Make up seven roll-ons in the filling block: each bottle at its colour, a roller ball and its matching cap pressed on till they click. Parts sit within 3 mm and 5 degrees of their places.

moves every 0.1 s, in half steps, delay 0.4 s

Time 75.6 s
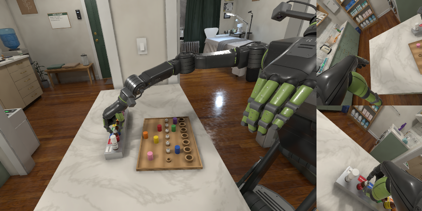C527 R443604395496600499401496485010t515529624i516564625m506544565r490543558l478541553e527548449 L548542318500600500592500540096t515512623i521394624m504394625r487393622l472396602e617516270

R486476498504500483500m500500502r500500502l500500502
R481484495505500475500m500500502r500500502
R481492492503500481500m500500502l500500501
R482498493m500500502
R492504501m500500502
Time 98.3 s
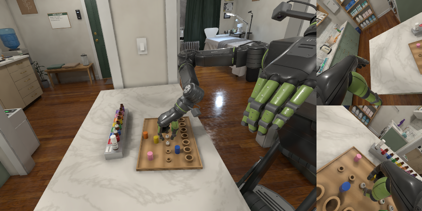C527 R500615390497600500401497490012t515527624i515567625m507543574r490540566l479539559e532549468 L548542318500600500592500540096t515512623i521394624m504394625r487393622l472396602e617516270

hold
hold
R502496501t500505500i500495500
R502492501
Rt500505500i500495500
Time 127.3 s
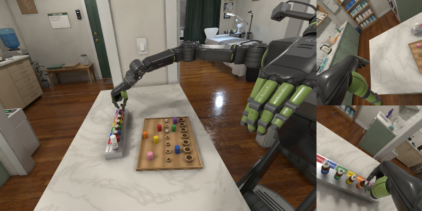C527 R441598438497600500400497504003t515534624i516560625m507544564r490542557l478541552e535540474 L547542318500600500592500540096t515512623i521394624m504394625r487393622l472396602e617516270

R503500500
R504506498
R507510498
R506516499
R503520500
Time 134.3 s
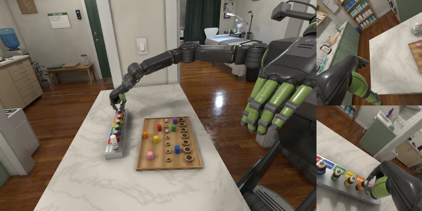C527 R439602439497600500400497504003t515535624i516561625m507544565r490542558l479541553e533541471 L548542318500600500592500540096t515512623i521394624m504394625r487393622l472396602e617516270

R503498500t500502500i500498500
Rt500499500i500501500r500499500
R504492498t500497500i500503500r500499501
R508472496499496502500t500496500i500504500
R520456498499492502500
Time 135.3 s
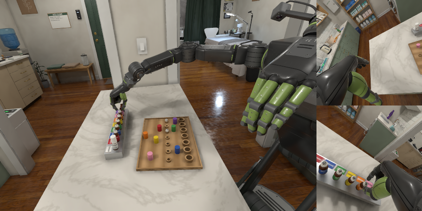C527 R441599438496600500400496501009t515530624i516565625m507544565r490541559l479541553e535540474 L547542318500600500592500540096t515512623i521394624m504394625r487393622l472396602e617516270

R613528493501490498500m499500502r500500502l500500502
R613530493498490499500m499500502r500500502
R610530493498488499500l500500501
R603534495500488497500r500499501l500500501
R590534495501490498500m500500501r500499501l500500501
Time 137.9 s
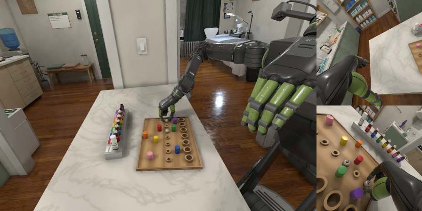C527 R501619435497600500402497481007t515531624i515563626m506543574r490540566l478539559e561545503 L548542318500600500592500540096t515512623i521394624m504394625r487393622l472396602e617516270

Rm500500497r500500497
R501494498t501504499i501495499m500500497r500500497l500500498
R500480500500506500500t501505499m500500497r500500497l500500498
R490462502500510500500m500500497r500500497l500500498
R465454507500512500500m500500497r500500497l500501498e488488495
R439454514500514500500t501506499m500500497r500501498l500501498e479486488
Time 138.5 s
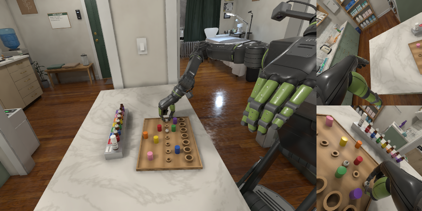C527 R501619435497600500402497481003t515533623i516560625m506543571r490540563l479540556e561545504 L548542318500600500592500540096t515512623i521394624m504394625r487393622l472396602e617516270

R421458517500514500500e471488481
R412464521500512500500i501494499m500501498r500501499l500501499e466490475
R408466520500512500500e464490468
R408468520500514503500i501493498m500501498r499501499e461488465
R410470521500514503500
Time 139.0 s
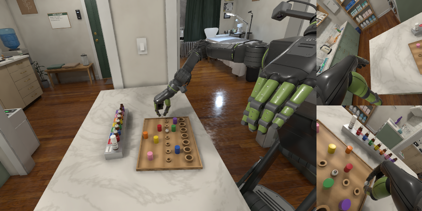C527 R493610437497600500401497490003t515533624i516560625m506544567r490540559l479540554e559543502 L548541318500600500592500540096t515512623i521394624m504394625r487393622l472396602e617516270

R410470521502512501500
R410474521500512500500
R410476521499514502500
R416482519500514503500
R428488515502512501500
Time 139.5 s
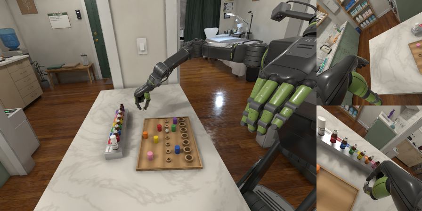C527 R467602443497600500400497502003t515533624i516559625m506545564r490542558l478541553e549540494 L548542318500600500592500540096t515512623i521394624m504394625r487393622l472396602e617516270

R449498512502508501500
R471504507
R489504504
R499500502t502507498i500494498
hold
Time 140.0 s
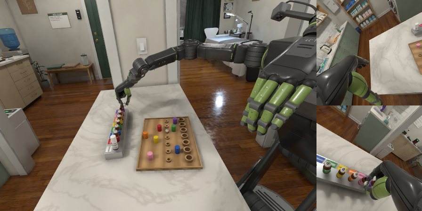C527 R443598448498600500401498514003t515533624i516559625m506545564r490542558l478541553e537539479 L547542318500600500592500540096t515512623i521394624m504394625r487393622l472396602e617516270

hold
R504504498
R503510500
R503516500
R503518500
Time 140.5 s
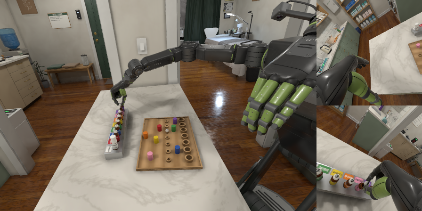C527 R439599450497600500401497515003t516534624i516559625m506545564r490542558l478541553e535540475 L548542318500600500592500540096t515512623i521394624m504394625r487393622l472396602e617516270

R506512499
hold
hold
hold
Rt500505499i501495499
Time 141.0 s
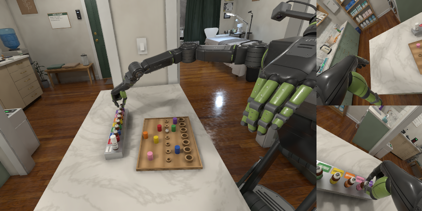C527 R439603450497600501401497515003t516534624i516559625m506545564r490542558l478541553e535542474 L548542318500600500592500540096t515512623i521394624m504394625r487393622l472396602e617516270

Rt500502500i500498500
Rt500499500i500501500
Rt500497500i499503500
Rt500496500i499504500
hold
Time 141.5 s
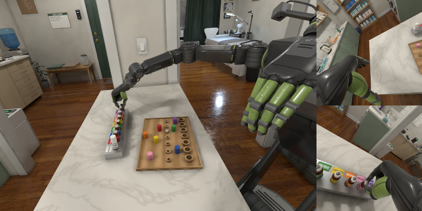C527 R439603450497600500401497515004t516534624i516560626m506545564r490542558l478541553e535542474 L548542318500600500592500540096t515512623i521394624m504394625r487393622l472396602e617516270

R501496498i500503500m500499503r500500502l500500502
Rt499499500m500498504r500499505
Rt499499500m500500503r500499504l501498503
Rt499499500m500498504r500500503l500499503
R504494498m500498504r500500502
R504482498m500499504r500500502l500500502
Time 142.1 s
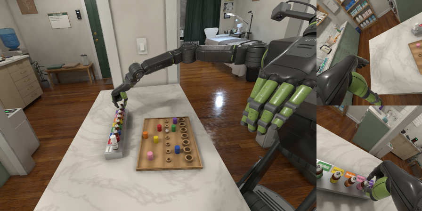C527 R439603450497600501401497515010t516529624i515564626m506545565r490542558l478541553e535542474 L548542318500600500592500540096t515512623i521394624m504394625r487393622l472396602e617516270

R502470501r500500502
R493472502499500489500m500501502r500500502l501500501
R482480503498500477500l501500501
R477488496497498479500r500499501
R478496498497500487500m500501501
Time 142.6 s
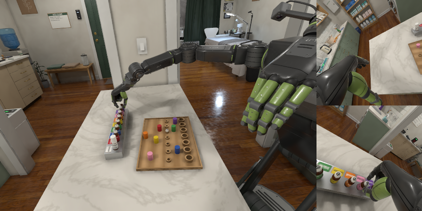C527 R439602450497600500401497515010t515528624i515566626m506542571r490541564l478540557e535541474 L548542318500600500592500540096t515512623i521394624m504394625r487393622l472396602e617516270

R484502500m500501501l500499501
R496506502
R505510504
R506514502
R506518502t500499500
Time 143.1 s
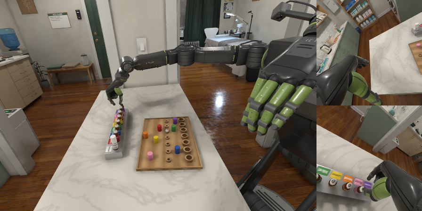C527 R434598450511599498402511515011t515528624i515566626m507543573r490540566l479540559e529542458 L547542318500600500592500540096t515512623i521394624m504394625r487393622l472396602e617516270

R506524499
R504528501t500497501
R503522503t500496502
Rt500494502
hold
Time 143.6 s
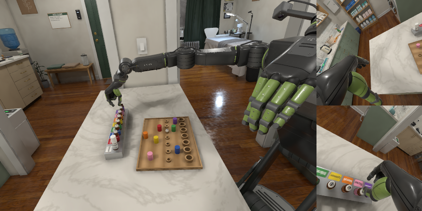C527 R433601450510599498402511515009t515530623i515566626m507543574r490540566l478539559e528544453 L548541318500600500592500540096t515512623i521394624m504394625r487393622l472396602e617516270

Rt500492502
R503514503
R503492503t499491502
R500476503502500504500t499492502
R507476504504500514500
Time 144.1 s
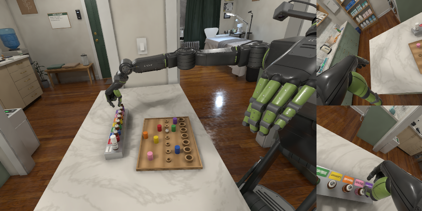C527 R433601450510599498402510515008t515532623i515566626m507543574r490540566l478539559e528544452 L548542317500600500592500540096t515512623i521394624m504394625r487393622l472396602e617516270

R524486499503500518500t500500499
R533496499503500518500t501504499e528484576
R528504495501500514500t501505499e521486546
R520516491499500507500
R514522493t500502500
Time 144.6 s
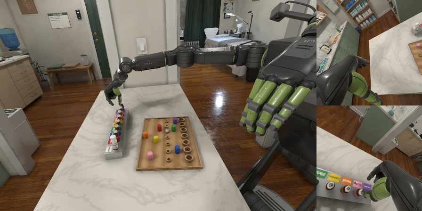C527 R433598450505600500401505516017t514523626i515566626m507543574r490540566l478539559e531540466 L547542318500600500592500540096t515512623i521394624m504394625r487393622l472396602e617516270

R508520496
R504512498
hold
hold
R504496498
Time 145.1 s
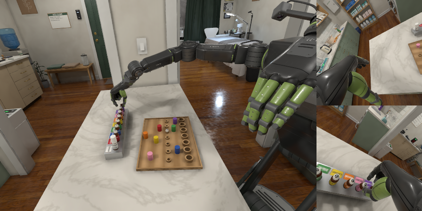C527 R438601450497600501401497516012t515528625i515566626m507543574r490540566l478539559e534539473 L548542318500600500592500540096t515512623i521394624m504394625r487393622l472396602e617516270

hold
Rt500506500i501494500
hold
Rt499506500i500494500
Rt500504499i500496499
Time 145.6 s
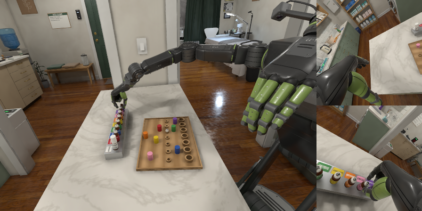C527 R438603450497600500401497516011t515528625i515566626m507543574r490540566l478539559e534540473 L548542318500600500592500540096t515512623i521394624m504394625r487393622l472396602e617516270

Rt501507497i501492497m500500498r500501498l501501498
Rm500500497r500500497
R503492500t501508498i501492498m500500497l501500497
R503482500m500500497r500500497l500500498
R504478498m500500497r500500497l500500498
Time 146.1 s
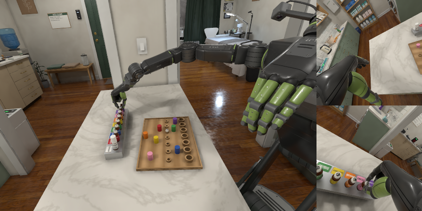C527 R438603449497600500401497516003t515533625i516560626m507543574r490540566l478539559e534540473 L548542318500600500592500540096t515512623i521394624m504394625r487393622l472396602e617516270

R504484498m500500497r500500497l500500498
hold
Rm500500497r500501497l501501498
hold
R504502498
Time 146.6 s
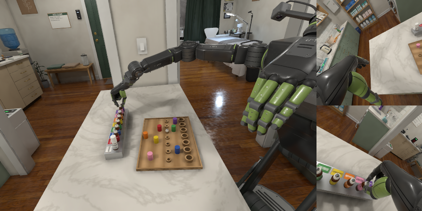C527 R438601449497600500401497516003t515533624i516559626m507544568r490540561l479540555e535539474 L548542318500600500592500540096t515512623i521394624m504394625r487393622l472396602e617516270

R504510498
R504514498m500501499r500501499l500500499
R503506500
hold
hold
R504498498t500506498i501494498
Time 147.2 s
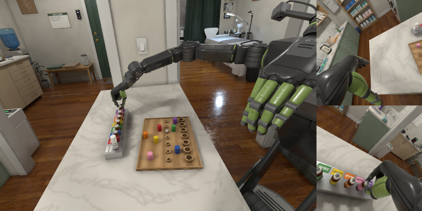C527 R438602449497600500401497515003t515533624i516559626m507544566r490541558l479541553e535539473 L548542318500600500592500540096t515512623i521394624m504394625r487393622l472396602e617516270

Rt500502499i500498499
Rt500499500i500501500
R503492500500498500500t500497500i499503500
R504476498500494500500t500495500i499505500
R512460495502490501500t500486500i499515500m500500502r500499503l500499502
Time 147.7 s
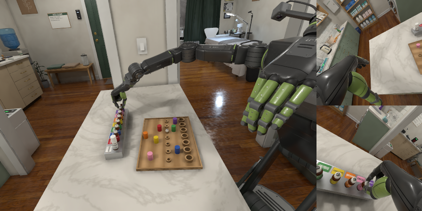C527 R438603449497600500401497516004t515533624i516559626m507545565r490542558l479541552e534540473 L548542318500600500592500540096t515512623i521394624m504394625r487393622l472396602e617516270

R537462481502490501500t500488500i500513500r500497503l501498503
R562474466500490500500t500492500m500498505r500499506l500499505
R578490453500488500500m499499507
R584504450500488500500l500500503
R586514450500488500500m500500504r500500502
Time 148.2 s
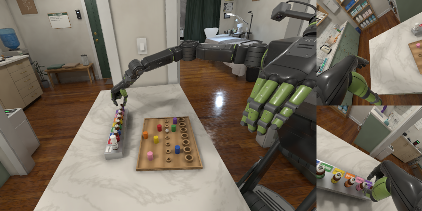C527 R440598448496600501401496510019t515523625i515570626m507545566r490541559l479540553e535538475 L547542318500600500592500540096t515512623i521394624m504394625r487393622l472396602e617516270

R586516450498488499500m500500502r500500502l500500502
R585520448498488499500
R585522448501490498500
R585522448501490498500
R582524451498488499500e503502503
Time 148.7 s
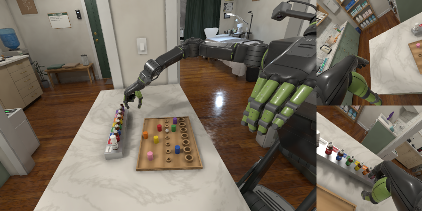C527 R461598436496600500400496499026t515518624i515575626m506543574r490540565l479539558e543537486 L548542318500600500592500540096t515512623i521394624m504394625r487393622l472396602e617516270

R574526455498488499500
R562524463500488500500
R545524475
R526520485
R514512493
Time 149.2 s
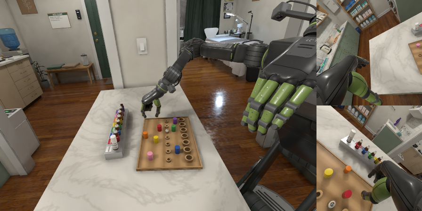C527 R485606421496600499401496488026t515518625i515575626m506543574r490540566l478539559e546539491 L548542318500600500592500540096t515512623i521394624m504394625r487393622l472396602e617516270

R505502497
hold
hold
R503510500t500506500i500493500
R501524498t500512500i500487500
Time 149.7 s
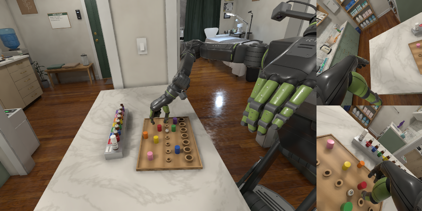C527 R491610417496600499401496485026t515518625i515575626m506543574r490540566l478539559e545540490 L548542318500600500592500540096t515512623i521394624m504394625r487393622l472396602e617516270

R501528498t500512500i500487500
R500522500500500500500t500502499i500497499
R503512500t501506498i501493498m500500499r500500499l501500499
R503502500t501510497i501490497m500500497r500500497l501500497
Rt501512497i501488497
R501494498m500500497r500500497l501500497
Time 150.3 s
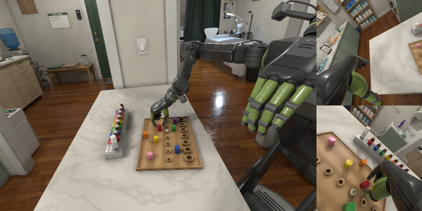C527 R491615417496600500401496485009t515529625i515564626m506543574r490540566l478539559e544542489 L548542318500600500592500540096t515512623i521394624m504394625r487393622l472396602e617516270

R495478496m500500497r500500497l501500498
R485462493m500500497l500500498
R463452482m500500497r500500497l500500498
R442450470
R427450463m500500497r500501497l500501498
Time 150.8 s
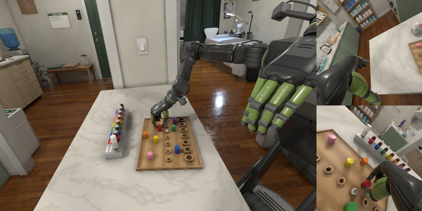C527 R491616417497600500401497485007t515530624i515561625m506543571r490540562l479539556e544542488 L548542318500600500592500540096t515512623i521394624m504394625r487393622l472396602e617516270

R420452462e463474441
R418454460m500500497l500501498
R418456460m500500497r499501498
R418460460
R418460460
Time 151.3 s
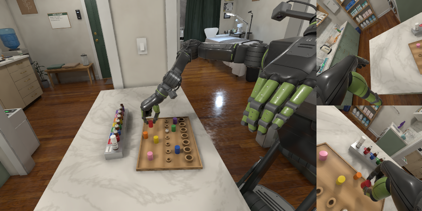C527 R478605411497600499401497485007t515530624i515561625m506544567r491540559l479540553e539539482 L548542318500600500592500540096t515512623i521394624m504394625r487393622l472396602e617516270

R424468463m500501499r500502499l500501499
R433478468
R451490477
R470500486
R488504495
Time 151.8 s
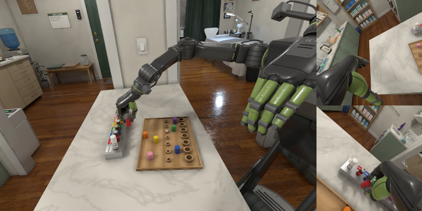C527 R453594399497600499401497485007t515530624i515561625m506544563r490542556l478541551e529534458 L548542318500600500592500540096t515512623i521394624m504394625r487393622l472396602e617516270

hold
hold
hold
hold
hold
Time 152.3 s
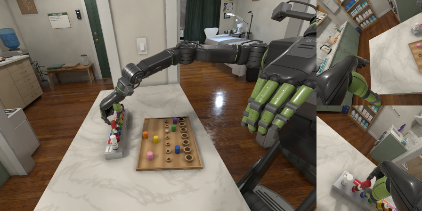C527 R443593395497600500401497485008t515530624i515561625m506545563r490543556l478542551e527536448 L548542317500600500592500540096t515512623i521394624m504394625r487393622l472396602e617516270

R504508498
R505518497
R505526497
R503528500
R503528500
R504522501
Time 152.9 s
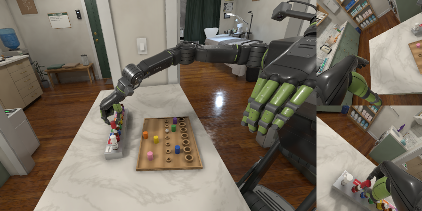C527 R443593395496600499401496485008t515530624i515561625m506545563r490543556l478542551e527536449 L548542317500600500592500540096t515512623i521394624m504394625r487393622l472396602e617516270

R504514501
hold
hold
hold
Rt500505499i501495499
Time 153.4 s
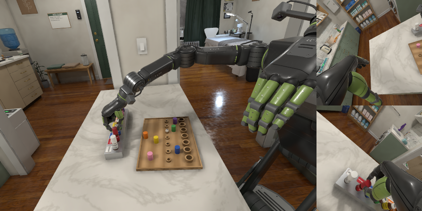C527 R443601394496600500401496485008t515530624i515562625m506545563r490543556l478542551e527540448 L548542318500600500592500540096t515512623i521394624m504394625r487393622l472396602e617516270

Rt500501500i500499500
Rt500498500i500502500
Rt500496500i500504500
Rt500495500i500504500
Rt500497500i500505500m500500501
Rm500499505r500499502l500499501
Rm500499506r500498506l500498505
R503490500t501499500i500501500m500500506r500498504l500499504
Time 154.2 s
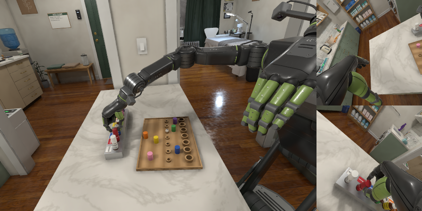C527 R443602394496600500401496485011t515528624i515564625m506545563r490543556l478542551e527540448 L548542318500600500592500540096t515512623i521394624m504394625r487393622l472396602e617516270

R503476500m500500506r500498507l501499506
R499470502501500493500m500500505r500499505
R489478501504500480500m500499503l501499504
R485488496503500474500m500500502r500500502l500500502
R485494493503500484500
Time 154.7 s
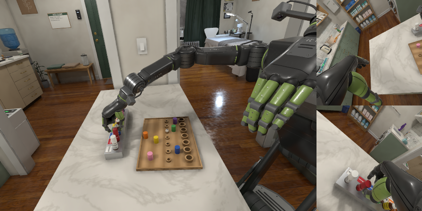C527 R443601394496600500401496485016t515525624i515569625m506544568r490541560l478540554e527540448 L548542318500600500592500540096t515512623i521394624m504394625r487393622l472396602e617516270

R478490492500498497500
R483496496t500500501
R497506497502500501500e514518423
R504510501e510516454
R507510504e503510487
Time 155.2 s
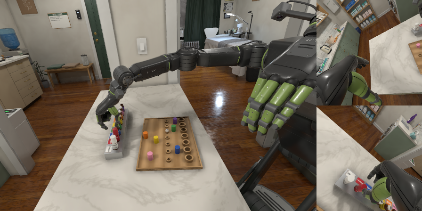C527 R439597394511599502402511485017t515524624i515569625m507543574r490540566l478539559e527541429 L547542317500600500592500540096t515512623i521394624m504394625r487393622l472396602e617516270

R505508509e499508502
R506512508500502500500e500508500
R505516507e500512500
R503518505t498500499e500512500
R503520505e500512500
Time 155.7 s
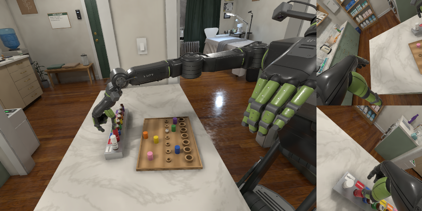C527 R437598393510599502402510484017t516524625i515569625m507543574r490540566l478539559e528544419 L548541317500600500592500540096t515512623i521394624m504394625r487393622l472396602e617516270

Rt497499500e500510503
hold
hold
R501502506t497498501
R498484506500500503500
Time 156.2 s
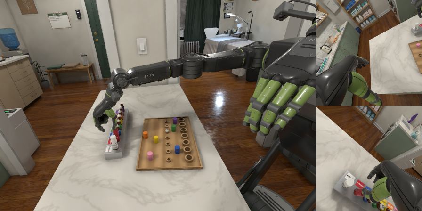C527 R437599393510599501402511485016t516525624i515569625m507543574r490540566l478539559e528544419 L548541317500600500592500540096t515512623i521394624m504394625r487393622l472396602e617516270

R490472502499500510500
R499472502501500514500t501500500
R525496508498500512500
R538508511497500510500e494476594
R532506508498500509500e502478559
R524500502498500509500e505488541
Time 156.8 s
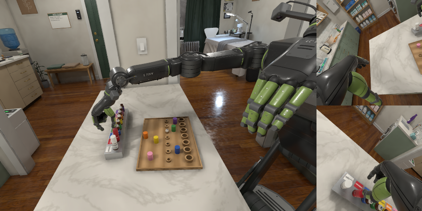C527 R436596393508600502402508485018t513523624i515569625m507543574r490540566l478539559e528542423 L547542317500600500592500540096t515512623i521394624m504394625r487393622l472396602e617516270

R520504501496500507500
R516516500
R510524501
R506522499
R504514501
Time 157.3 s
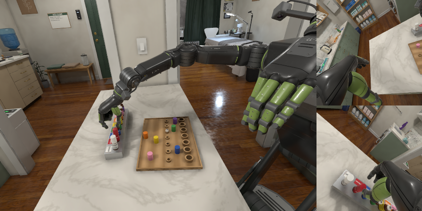C527 R442597395498600500401498485018t514524624i515569625m507543574r490540566l478539559e527536447 L548541318500600500592500540096t515512623i521394624m504394625r487393622l472396602e617516270

R503504500
hold
hold
hold
Rt501505500i500495500
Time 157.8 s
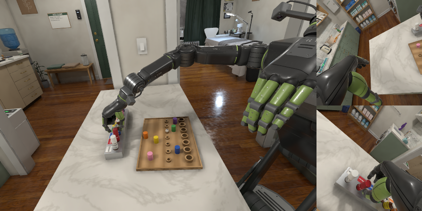C527 R443602395497600499401497485018t515524624i515569625m507543574r490540566l478539559e527538447 L548542318500600500592500540096t515512623i521394624m504394625r487393622l472396602e617516270

hold
Ri500495500
Rt500504500i500495500
Rt500502500i500498500
Rt500504499i500495499m500500499r500500499
Rt501507498i501493498m500500497r500500497l501500497
Rt500506498
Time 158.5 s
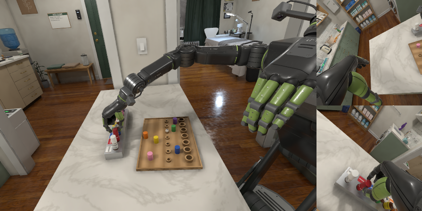C527 R443602395497600499401497485011t515528624i516565625m507543574r490540566l478539559e527538447 L548542318500600500592500540096t515512623i521394624m504394625r487393622l472396602e617516270

R503494500t500507498i501493498m500500497r500500497
R504484501m500500497r500500497l500500498
R504478501m500500497l500500498
Rm500500497r500500497l500500498
R503494500m500500497r500501498l500501498
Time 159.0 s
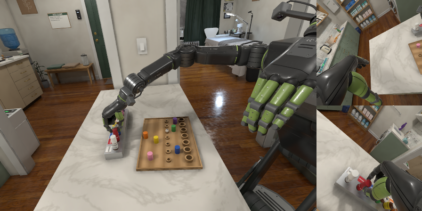C527 R443602394497600499401497485008t515530624i516562625m507544572r490540563l479539557e527538447 L548542318500600500592500540096t515512623i521394624m504394625r487393622l472396602e617516270

hold
Rt501507499m500501498r500501499l500501498
R504498501
R504506501m500501498r499501499l500501499
R502514501
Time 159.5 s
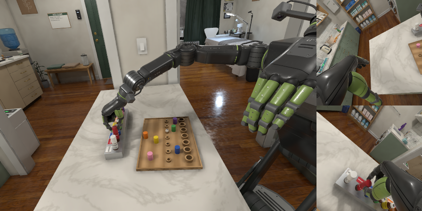C527 R443599394497600499401497485008t515530624i515562625m507544567r490540559l479540554e527537447 L548542318500600500592500540096t515512623i521394624m504394625r487393622l472396602e617516270

R503512500
hold
hold
hold
hold
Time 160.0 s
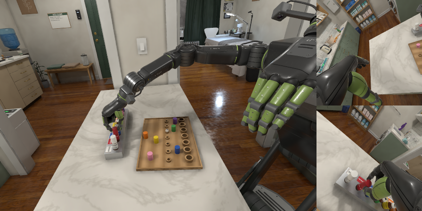C527 R443601395497600499401497485008t515530624i515562625m507545564r490541558l478541552e527538447 L548542318500600500592500540096t515512623i521394624m504394625r487393622l472396602e617516270

R502498501t501506499i501494499r500501499
R502500501t500502500i500498500
R503498500t500499500i500501500r500499500
R506492499t500497500i500503500r500499501
R507474501502510501500
